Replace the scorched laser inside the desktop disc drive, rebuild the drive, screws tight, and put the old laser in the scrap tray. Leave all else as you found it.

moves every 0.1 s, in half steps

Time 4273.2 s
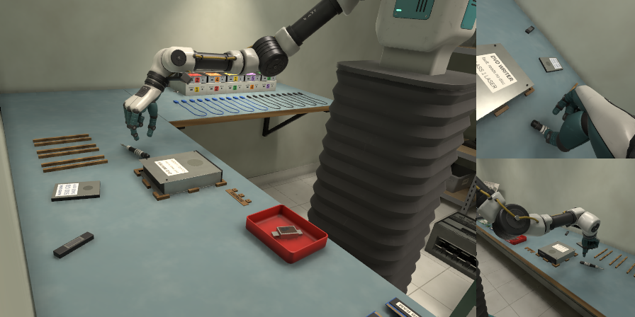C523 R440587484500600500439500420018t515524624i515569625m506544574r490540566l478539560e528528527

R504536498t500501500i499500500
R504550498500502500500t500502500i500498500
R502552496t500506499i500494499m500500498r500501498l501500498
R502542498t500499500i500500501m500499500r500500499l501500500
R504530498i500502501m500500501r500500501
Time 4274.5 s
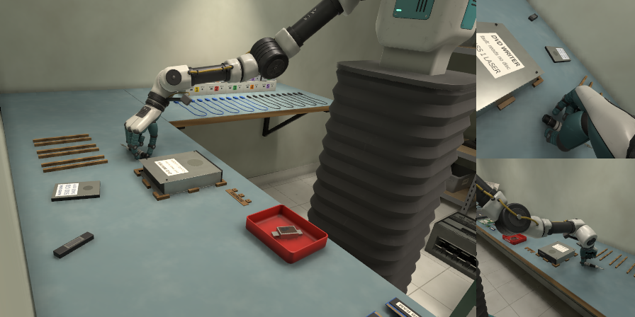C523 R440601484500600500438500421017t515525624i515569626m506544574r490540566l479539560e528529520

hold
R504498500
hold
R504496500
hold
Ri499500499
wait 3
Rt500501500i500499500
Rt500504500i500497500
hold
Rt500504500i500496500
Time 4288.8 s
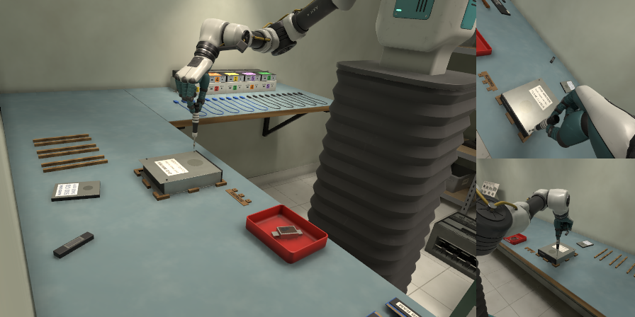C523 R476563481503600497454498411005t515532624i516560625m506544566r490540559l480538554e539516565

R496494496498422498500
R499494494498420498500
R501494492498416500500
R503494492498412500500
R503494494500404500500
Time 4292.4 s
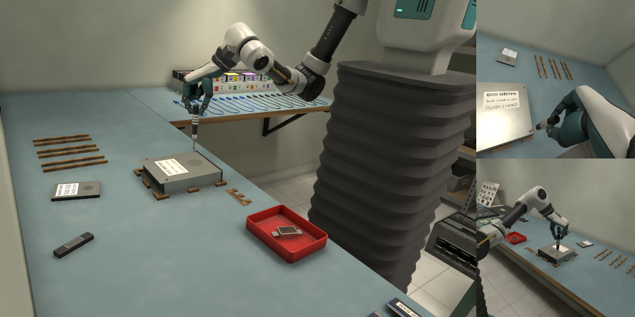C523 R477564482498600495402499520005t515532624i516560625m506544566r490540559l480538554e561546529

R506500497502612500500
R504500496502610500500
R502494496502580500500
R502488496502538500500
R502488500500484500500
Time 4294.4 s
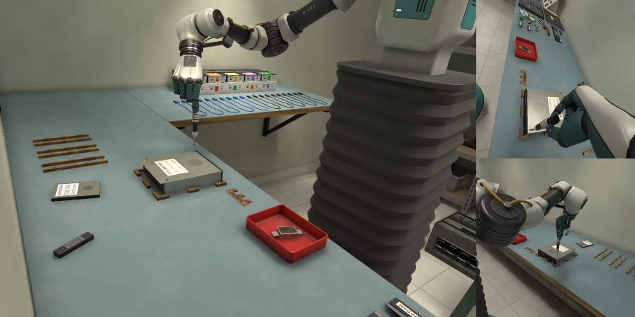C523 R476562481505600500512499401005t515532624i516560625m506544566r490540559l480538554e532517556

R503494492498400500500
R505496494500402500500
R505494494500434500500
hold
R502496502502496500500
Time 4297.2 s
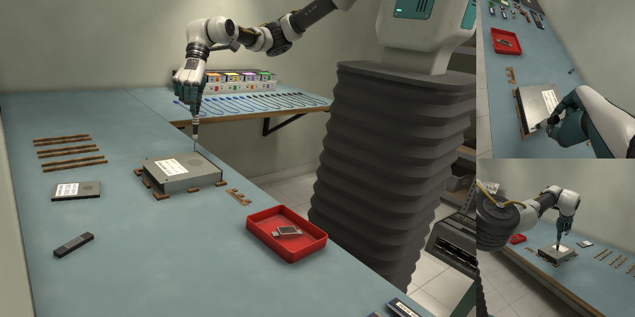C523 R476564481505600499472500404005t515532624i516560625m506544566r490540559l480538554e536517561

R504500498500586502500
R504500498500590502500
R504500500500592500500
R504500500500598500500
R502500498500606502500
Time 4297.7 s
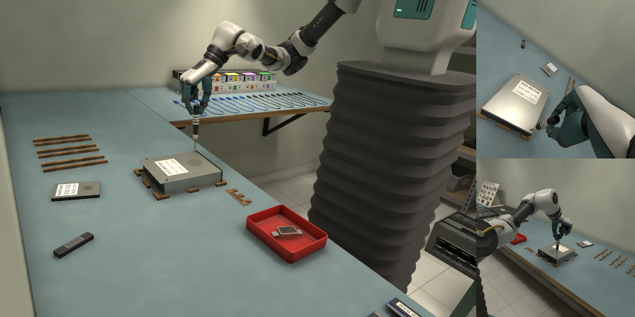C523 R477564482502600495411500455005t515532624i516560625m506544566r490540559l480538554e551534553

R504500498502610502500
R504500496502616500500
R504500496502622498500
R507500495502624498500
R507498495502602500500
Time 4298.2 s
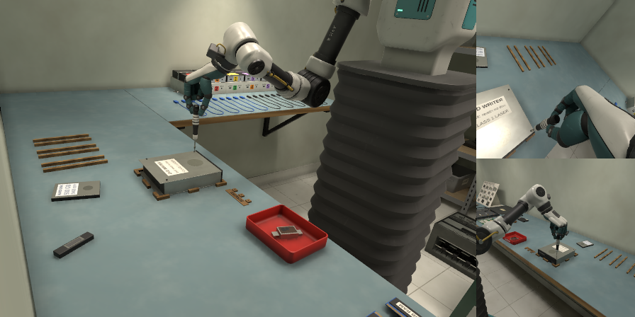C523 R478564482497600496417500555005t515532624i516560625m506544566r490540559l480538554e561548511

R504492496502556500500
R500490500502494500500
R498488502500434500500
R500488504500396500500
R500490502500382502500
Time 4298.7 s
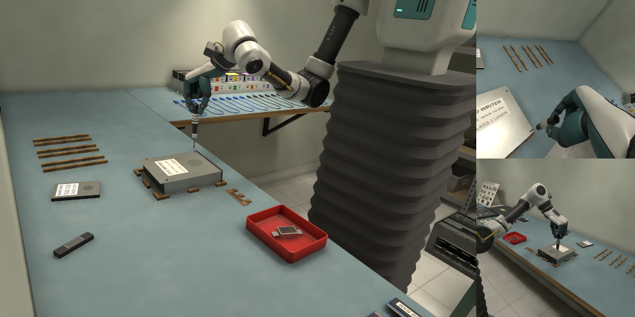C523 R477563482498600496408500539005t515532624i516560625m506544566r490540559l480538554e561548517

R500492500500384502500
R500494496500390500500
R501494494498394500500
R501494494498400500500
R501494494498402498500
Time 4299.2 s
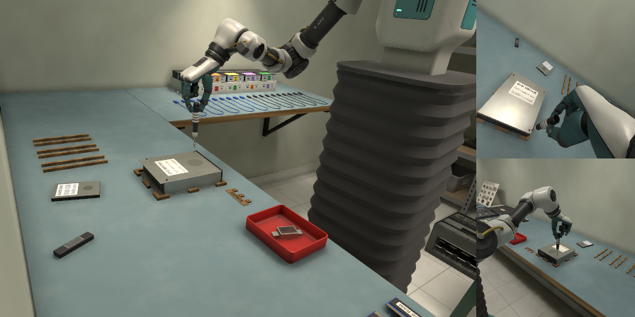C523 R477562482501600497417499445005t515532624i516560625m506544566r490540559l480538554e548530557

R501496494498408498500
R499494494498414500500
R499494494498418500500
R499494494498416498500
R499494494498414498500
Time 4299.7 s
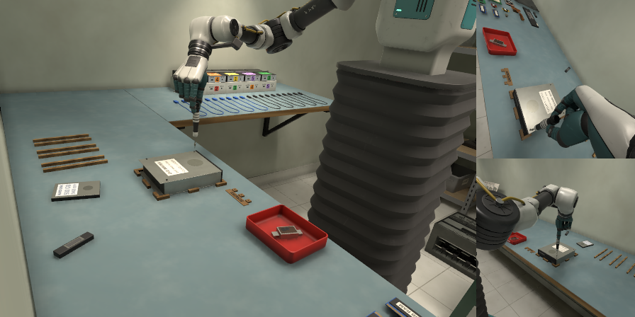C523 R477562481504600499481500402005t515532624i516560625m506544566r490540559l480538554e534515561

R501494494498412500500
R503494494500406500500
R503496494500398500500
R503494494500414500500
R502494496500456500500
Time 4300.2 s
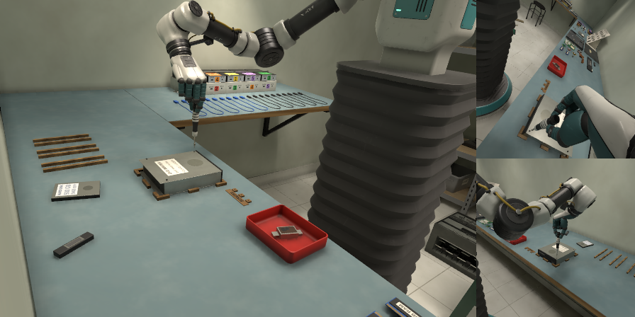C523 R477562480504600501559499419005t515532624i516560625m506544566r490540559l480538554e526523536

hold
hold
R504496502502500500500
hold
R502498498500500500500
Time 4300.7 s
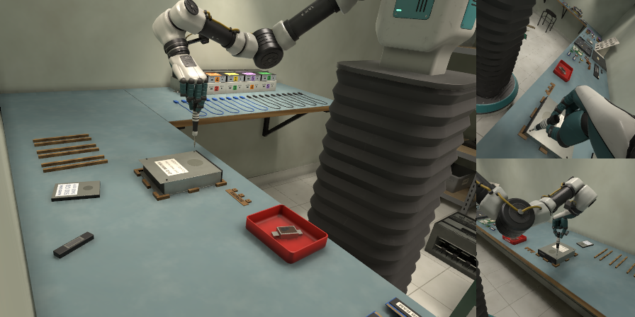C523 R477562480504600502564499423005t515532624i516560625m506544566r490540559l480538554e525524533

R502498498
R502502498
R504508500
R504510500
R504508500
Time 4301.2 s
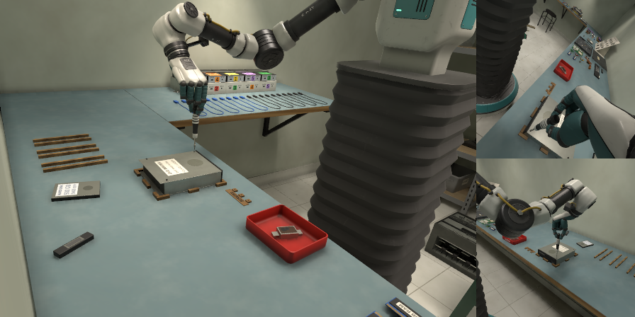C523 R477564480504600502564499423005t515532624i516560625m506544566r490540559l480538554e526524533

R502504498
hold
hold
hold
R502500502500544500500
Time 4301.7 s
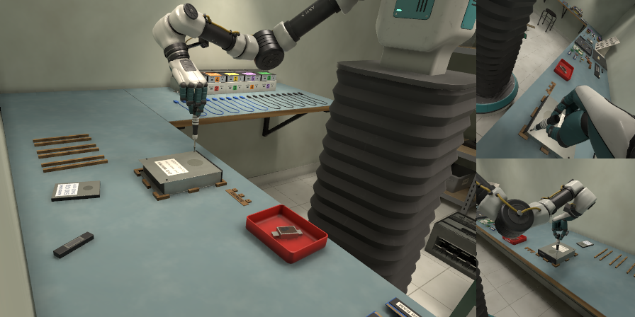C523 R477564480504600502561499421005t515532624i516560625m506544566r490540559l480538554e526524532

R502500502500586500500
R503498506500600500500
R504500504500598502500
R504500502500592502500
R504500498498588500500
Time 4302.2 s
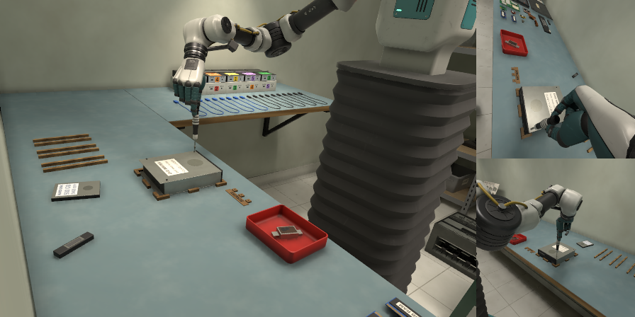C523 R477564481504600499480500402005t515532624i516560625m506544566r490540559l480538554e534518559

R504500496498584500500
R502500498500584500500
R504500498500586502500
R504500500500592502500
R504500500500600502500
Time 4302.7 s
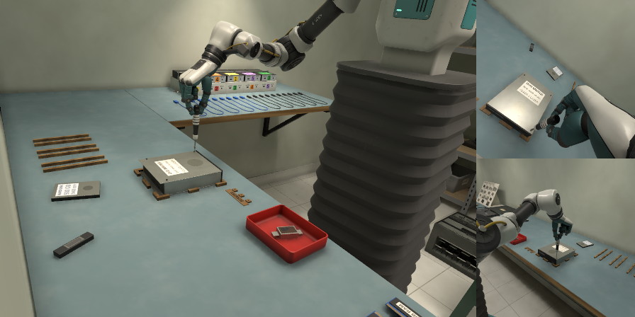C523 R477564482502600496416499445005t515532624i516560625m506544566r490540559l480538554e547528559

R504500498500606500500
R504498496502608500500
R504500496502610500500
R504500496502610500500
R504500496502610500500
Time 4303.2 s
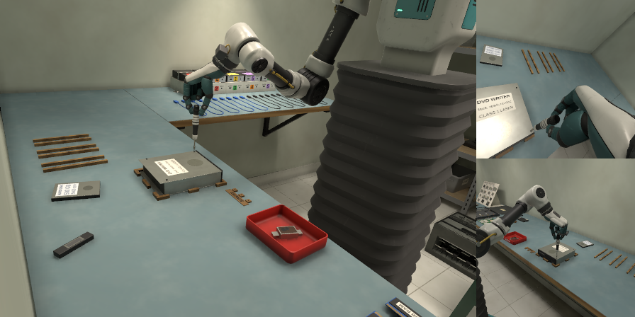C523 R478564482498600495408499538005t515532624i516560625m506544566r490540559l480538554e562548521

R504500496502610498500
R504496496502582500500
R502488496502540500500
R502488500502484500500
R502488502500432500500
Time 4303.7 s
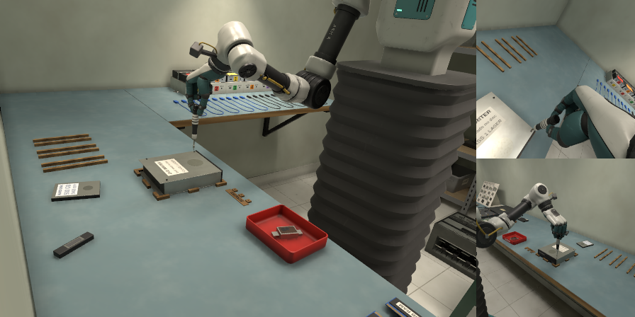C523 R477564481497600498425499566005t515532624i516560625m506544566r490540559l480538554e559547505

R502490504500402500500
R500490502500392500500
R498492500500392500500
R498494498498394500500
R500496496498394500500
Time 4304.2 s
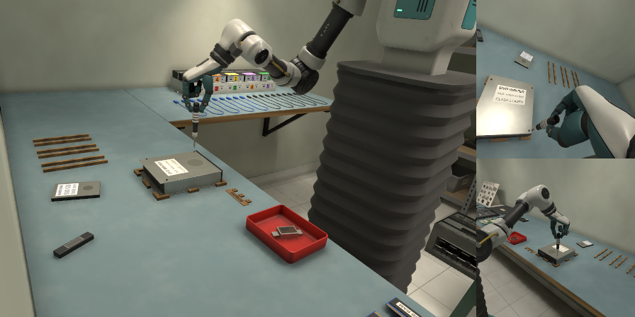C523 R477563482500600497403500477005t515532624i516560625m506544566r490540559l480538554e557543538

R501496494498396500500
R501494492498400500500
R501494494498408498500
R501494494498414498500
R499494494498416498500
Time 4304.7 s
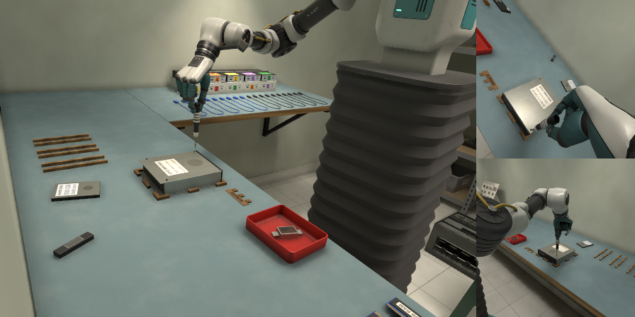C523 R477562481504600499454501411005t515532624i516560625m506544566r490540559l480538554e539518564

R496494496498418500500
R498496496498416500500
R501496494498410498500
R501494494498406498500
R503494494498398500500
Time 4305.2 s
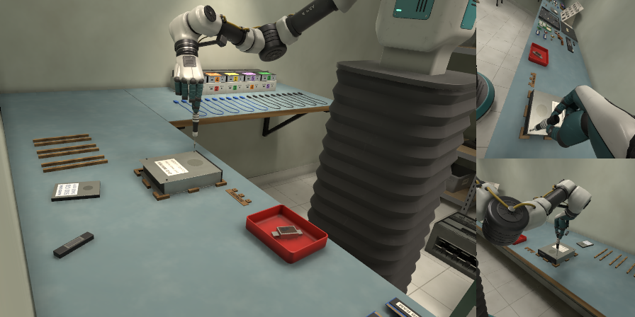C523 R477562481505600501532499405005t515532624i516560625m506544566r490540559l480538554e530520550

R505494494500404500500
R505494494500440500500
R502496498502476500500
hold
hold
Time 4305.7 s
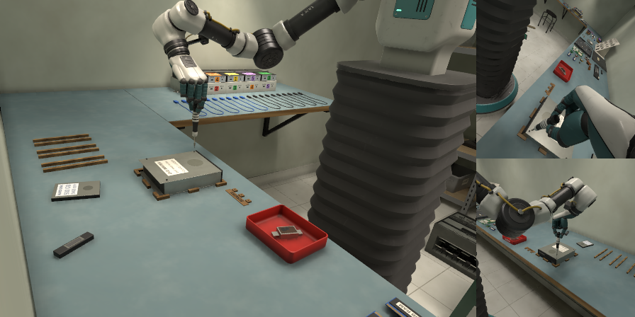C523 R477562480504600502564499423005t515532624i516560625m506544566r490540559l480538554e525524533

hold
hold
R502504500
R504510502
R504510502500498500500
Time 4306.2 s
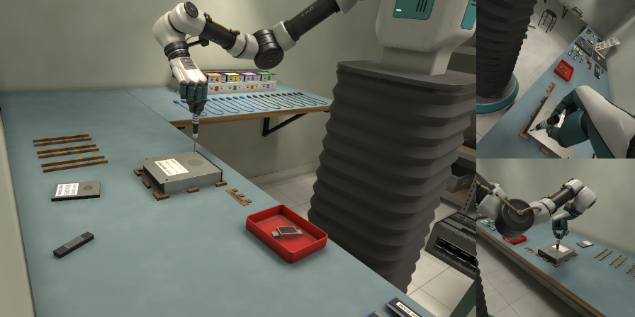C523 R477564480504600502564499423005t515532624i516560625m506544566r490540559l480538554e526524533

R502506500
R502500498500500500500
hold
R502498500
hold
R502498500
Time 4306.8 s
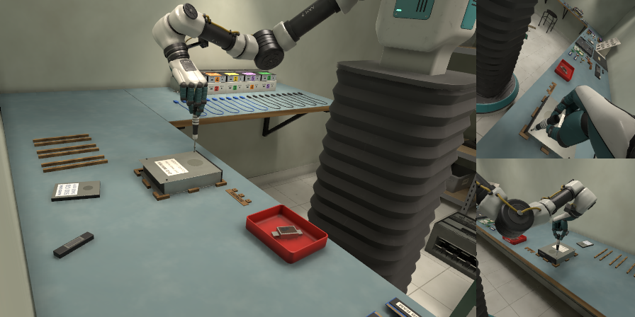C523 R477564480504600502564499423005t515532624i516560625m506544566r490540559l480538554e526524532

R502498500500508500500
R502500500500544500500
R502500502500582500500
R503500506500598500500
R504500504500598502500
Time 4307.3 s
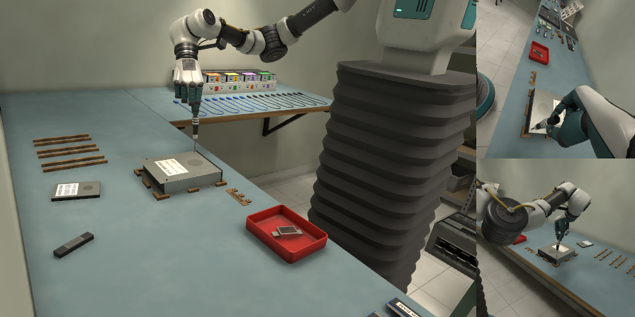C523 R476564481505600501513500401005t515532624i516560625m506544566r490540559l480538554e530521550

R504500500500594502500
R504500498498586500500
R504500498498584500500
R502500498500582502500
R504500498500582502500
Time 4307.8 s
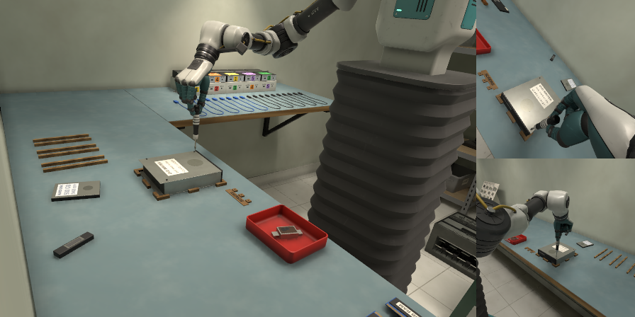C523 R477564482503600497440499420005t515532624i516560625m506544566r490540559l480538554e540518564

R504500498500588500500
R504500498500596500500
R502500498500604502500
R504500498502608502500
R504500496502610500500
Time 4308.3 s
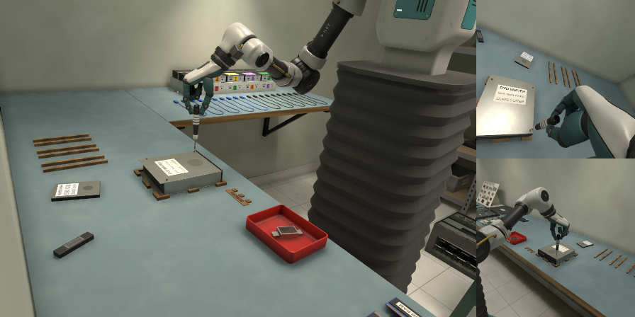C523 R477564482499600495400499496005t515532624i516560625m506544566r490540559l480538554e558543540

R504500496502612498500
R504500496502610498500
R504500496502610500500
R504496496502586500500
R504492496502544500500
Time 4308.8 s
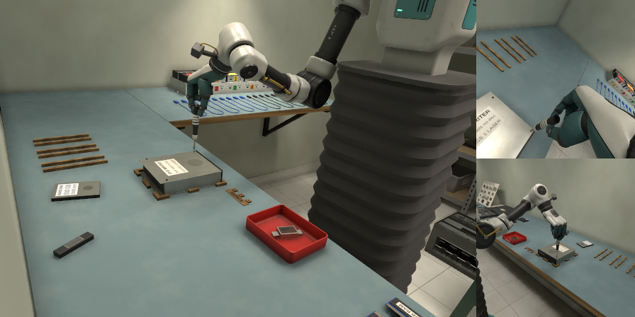C523 R478564482496600497433499574005t515532624i516560625m506544566r490540559l480538554e560547506

R502488498502490500500
R502488500502436500500
R502488502500404500500
R500490502500392500500
R498492500500392500500
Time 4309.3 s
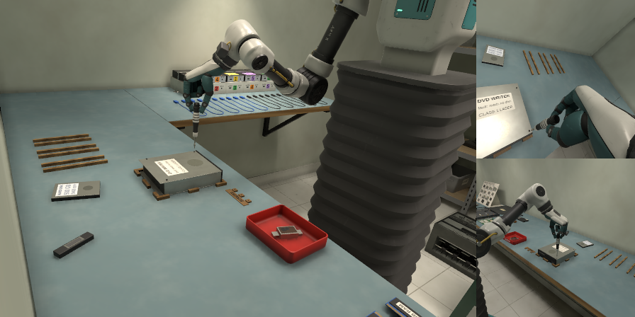C523 R477563482499600496401499516005t515532624i516560625m506544566r490540559l480538554e561548522

R498494498500394500500
R500496496498396500500
R501496494498396500500
R501494494498400498500
R501494494498408498500
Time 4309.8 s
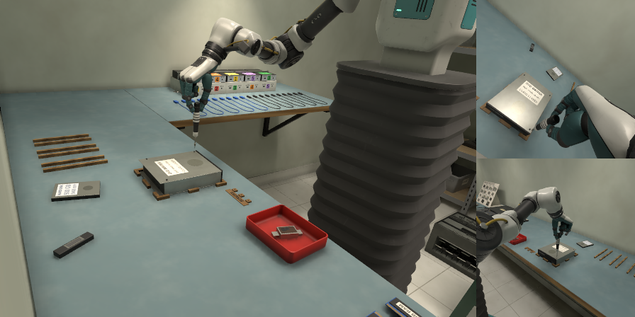C523 R477562482502600498428500431005t515532624i516560625m506544566r490540559l480538554e546526560

R501494494498416498500
R499494494498418500500
R499494494498420500500
R498496496498418498500
R498496496498412498500
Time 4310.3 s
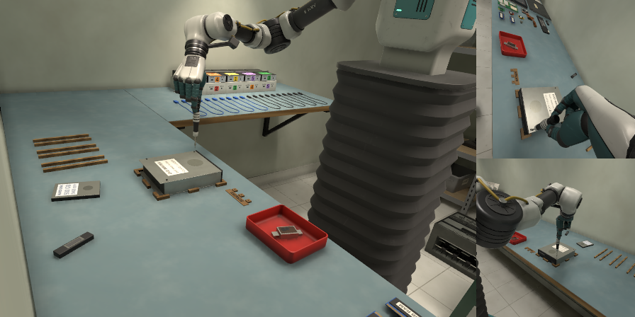C523 R477562482505600500494500400005t515532624i516560625m506544566r490540559l480538554e534515561

R501494494498408500500
R503494494500400500500
R505494494500400500500
R505494494500432500500
R502496496500472500500
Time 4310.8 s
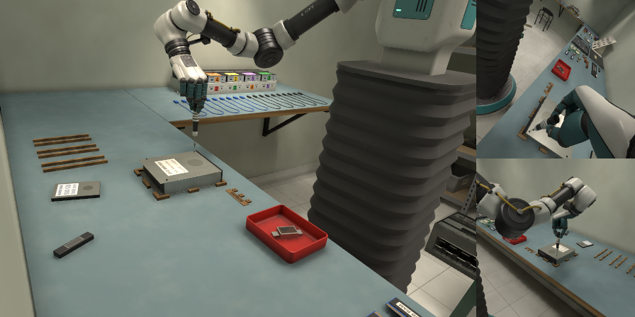C523 R477562480504600501563499422005t515532624i516560625m506544566r490540559l480538554e526523535

hold
R504496502502500500500
hold
hold
R500506498
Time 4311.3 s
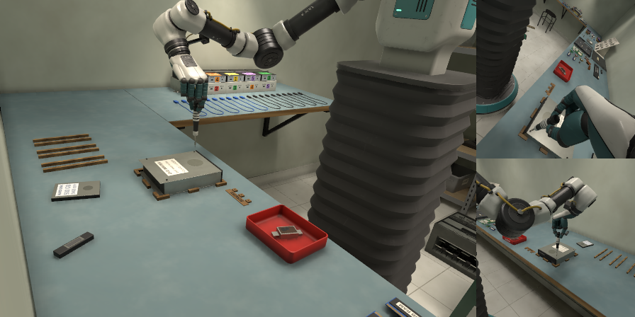C523 R477562480504600502564499423005t515532624i516560625m506544566r490540559l480538554e525523534

R500514498
R502512498
R502506500
hold
hold
hold
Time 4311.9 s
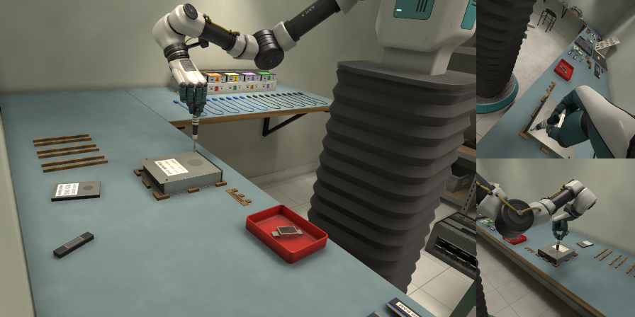C523 R477564480504600502564499423005t515532624i516560625m506544566r490540559l480538554e526524533

R502500500500544500500
R500500502500586500500
R503500506500602500500
R504500504500600502500
R504500502500594502500
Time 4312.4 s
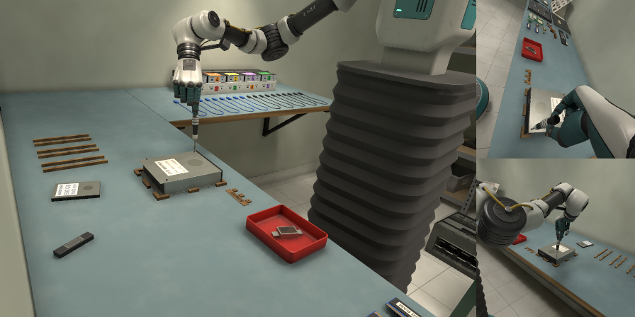C523 R476564481504600500503500400005t515532624i516560625m506544566r490540559l480538554e532519555

R504500498498586500500
R504500498498582500500
R504500498500584500500
R504500498500588502500
R504500498500594502500
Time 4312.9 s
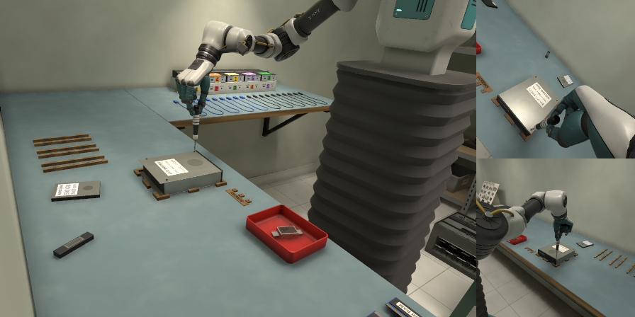C523 R477564482503600496433499426005t515532624i516560625m506544566r490540559l480538554e543523562

R504500500500600500500
R504500500500604500500
R504500498502610500500
R504500496502612500500
R505500494502610500500
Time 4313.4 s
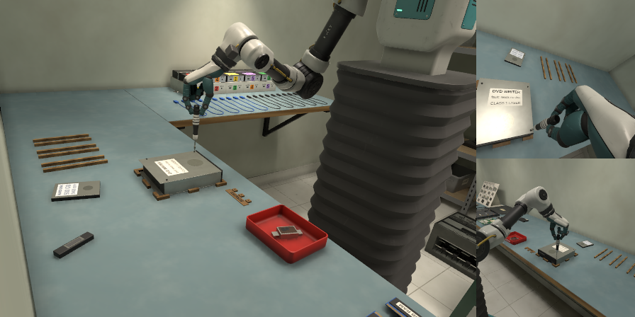C523 R477564482499600495401499511005t515532624i516560625m506544566r490540559l480538554e561546529

R504500496502610500500
R504500496502610498500
R504496496502584500500
R504492496502542500500
R502490500502484500500
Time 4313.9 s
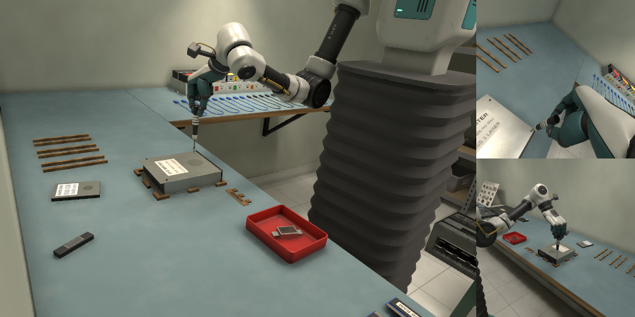C523 R478564481496600497436499577005t515532624i516560625m506544566r490540559l480538554e559547504

R500488502502432500500
R502488502500400500500
R500490502500392500500
R498494500500392500500
R498494498498394500500
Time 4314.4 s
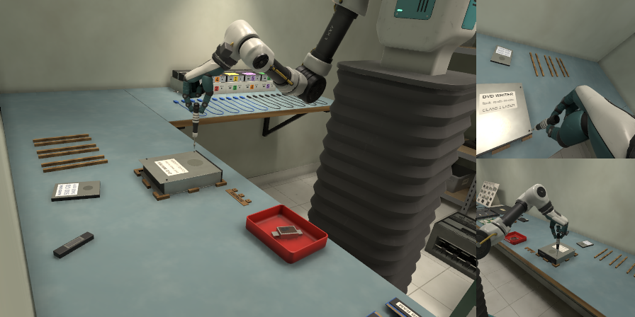C523 R477563482499600497400499507005t515532624i516560625m506544566r490540559l480538554e559546529

R499494494498394500500
R501494494498394500500
R501494494498398500500
R501494494498408498500
R501494494498416498500
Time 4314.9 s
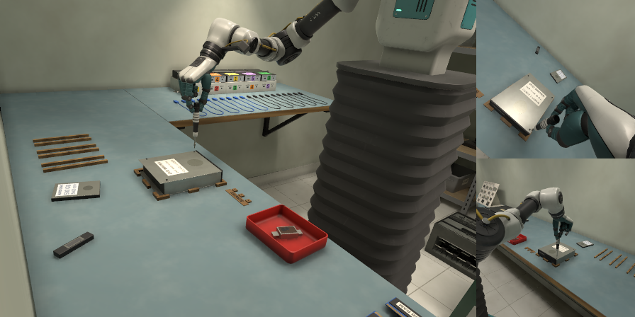C523 R477563482503600497434500425005t515532624i516560625m506544566r490540559l480538554e542521563

R499496494498418500500
R497496494498420500500
R499494494498416498500
R501494494500412498500
R501494494498406500500
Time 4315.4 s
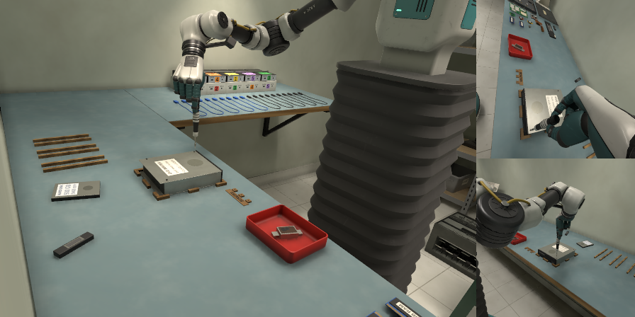C523 R476562481505600500503500400005t515532624i516560625m506544566r490540559l480538554e532518556

R503494494498398500500
R505494494500400500500
R505494494500436500500
R504496498502476500500
R504498502502496500500
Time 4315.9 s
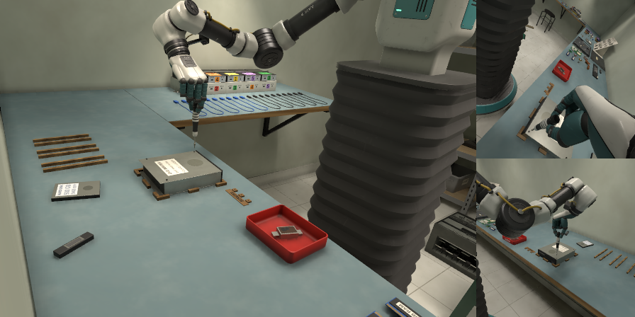C523 R477562480504600502563499423005t515532624i516560625m506544566r490540559l480538554e525523534

hold
hold
R500504500
R502512500502500500500
R502512500
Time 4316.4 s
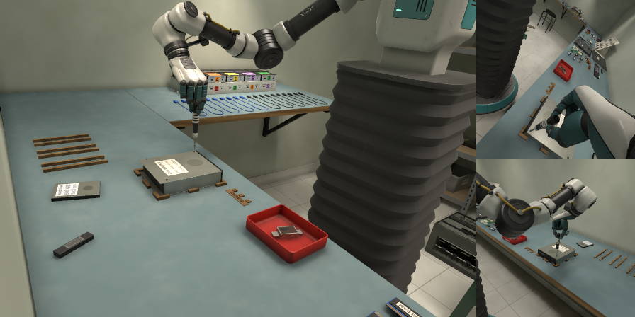C523 R477563480504600502564499423005t515532624i516560625m506544566r490540559l480538554e526524533

R502506500
hold
hold
R504494500
R502488498
